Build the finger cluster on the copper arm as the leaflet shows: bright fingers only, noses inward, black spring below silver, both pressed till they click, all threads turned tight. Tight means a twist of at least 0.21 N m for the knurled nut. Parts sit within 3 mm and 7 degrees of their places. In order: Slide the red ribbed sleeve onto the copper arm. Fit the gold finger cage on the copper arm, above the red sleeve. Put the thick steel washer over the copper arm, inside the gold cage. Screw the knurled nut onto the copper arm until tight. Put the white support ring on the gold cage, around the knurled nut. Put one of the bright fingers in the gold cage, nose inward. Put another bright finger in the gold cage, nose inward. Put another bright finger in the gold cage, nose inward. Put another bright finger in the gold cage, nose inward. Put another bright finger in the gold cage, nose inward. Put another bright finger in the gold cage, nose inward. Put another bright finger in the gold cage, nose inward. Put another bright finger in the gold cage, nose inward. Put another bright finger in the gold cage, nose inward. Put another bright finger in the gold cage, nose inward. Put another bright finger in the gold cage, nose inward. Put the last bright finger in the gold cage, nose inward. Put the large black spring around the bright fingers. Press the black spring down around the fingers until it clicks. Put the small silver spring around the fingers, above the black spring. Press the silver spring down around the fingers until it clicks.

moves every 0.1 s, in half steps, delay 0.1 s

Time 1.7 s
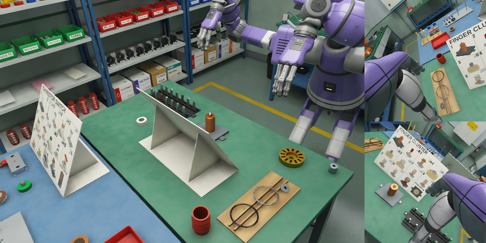C535 R526612559500600500436500423096t515488623i521606624m504606625r487607622e564620619 L571605443500600500564500577096t515512623i521394624m504394625r487393622e654583440

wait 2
R498500499
R494502500500502500500
R489504500500504500500
R485504501497504501500e493506495
R481506499497506501500e490508492
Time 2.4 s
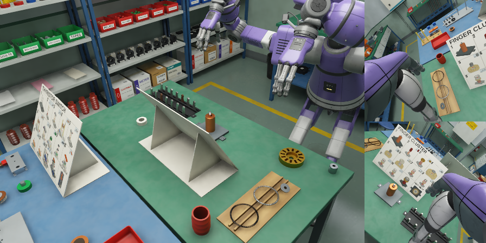C535 R524613559500600500435500424096t515488623i521606624m504606625r487607622e564620619 L571605443500600500564500577096t515512623i521394624m504394625r487393622e654583440

R477506500499506502500e490506492
R474508501499508502500e491506495
R470510499499508502500e491506495
R466510500499510502500e490504492
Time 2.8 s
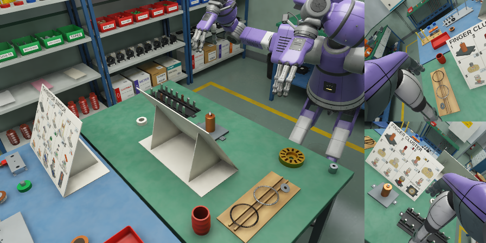C535 R519614559499600499432498427096t515488623i521606624m504606625r487607622e562622618 L571605443500600500564500577096t515512623i521394624m504394625r487393622e654583440

R463510501501512503500e489508489 Le500500500
R461510500501512503500e490506488
R460512498500510504500e488508487 Le500498500
R460512498502510505500e489508485
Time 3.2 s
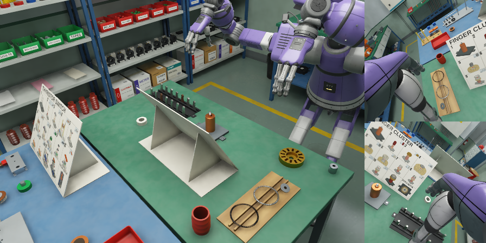C535 R510617559497600499425497434096t515488623i521606624m504606625r487607622e559624615 L571605443500600500564500577096t515512623i521394624m504394625r487393622e654583440

R463510497502510505500e489504485
R465510495503510503500e486504486 Le500500500
R471508493503506503500e489502485
R478506490503502503500e490502486
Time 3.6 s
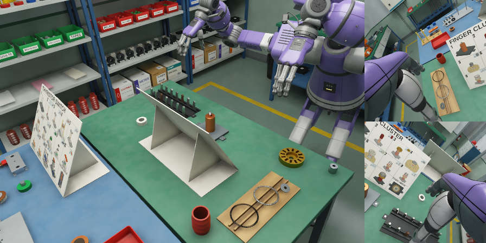C535 R503619558495600501421496438096t515488623i521606624m504606625r487607622e557625612 L571605443500600500564500577096t515512623i521394624m504394625r487393622e654583440

R487506484e490504488 Le498502499
R495504479501496503500e490502486
R500502477501492503500e492500488
R503502475502490501500e492500486
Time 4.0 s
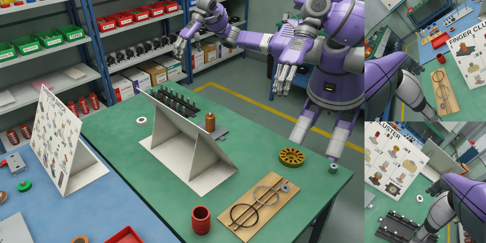C535 R500620555493600502422496438096t515488623i521606624m504606625r487607622e554625609 L571604443500600500564500577096t515512623i521394624m504394625r487393622e654583440

R505500474500488500500e490500486
R507498475500488500500e492500486
R507500477501488498500e492498488 Le500496500
R506500479501488498500e490498486
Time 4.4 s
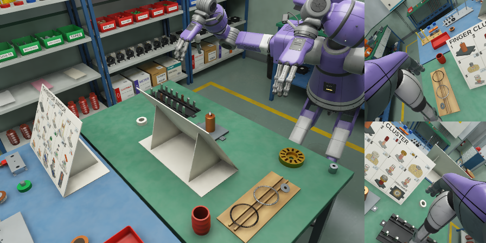C535 R501620548493600503428497431096t515488623i521606624m504606625r487607622e552625606 L571604443500600500564500577096t515512623i521394624m504394625r487393622e654583440

R504502478499488497500e492500488
R504502478499488497500e492498488
R503502480500490496500e492498488
R503500482497490497500e492498488
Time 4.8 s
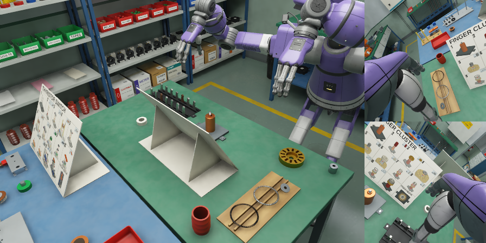C535 R502620544494600502434498425096t515488623i521606624m504606625r487607622e550624604 L571605443500600500564500577096t515512623i521394624m504394625r487393622e654583440

R503498482497490497500e493496491
R503498482500490496500e493496491
R504496484499490497500e492496488
R505496482499490497500e493496491
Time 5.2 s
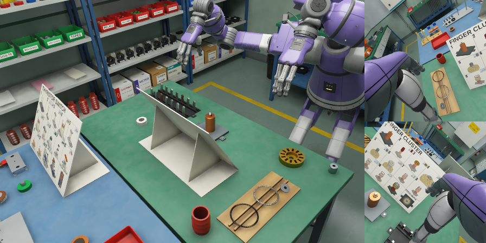C535 R503620540497600501440499420096t515488623i521606624m504606625r487607622e548623601 L571604443500600500564500577096t515512623i521394624m504394625r487393622e654583440

R502496484499490497500e494492493
R501494485499490497500e494492493
R502494488499492497500e494492493
R502492488500492500500e496490494 Le499500502
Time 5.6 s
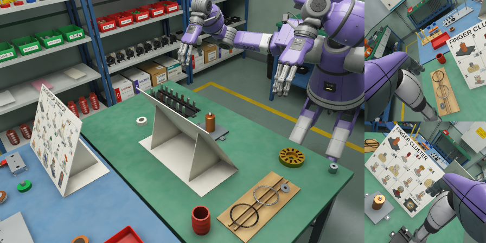C535 R503619536499600500446500416096t515488623i521606624m504606625r487607622e547622600 L571605443500600500564500577096t515512623i521394624m504394625r487393622e655583440

R502492490500492500500e496490494
R503490493498494499500e499490497 Le499498502
R503492493498494499500e499490497
R501492496500494500500e499490497 Le500502500
